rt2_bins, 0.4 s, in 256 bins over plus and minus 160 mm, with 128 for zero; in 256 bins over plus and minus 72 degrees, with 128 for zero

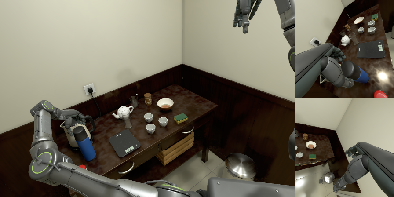R 710 15 744, 0 0 -100, 100 0 0, 114, tips 18 -13 147, 25 124 148, 5 125 149, -15 125 145, -33 123 122. L 514 869 276, 0 0 -100, -99 17 0, 81, tips 18 -6 148, 25 -104 149, 5 -105 149, -15 -105 145, -33 -108 129. Camera -99 237 904, 81 23 -54, 20 -97 -11

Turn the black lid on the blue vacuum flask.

0 128 127 128 128 128 128 0 128 128 128 128 128 128 128 128 128 128 128 128 128 128 128 128 127 110 128 128 128 138 128 121 128 128 135 128 128 131 128 128 136 128 128 136 128
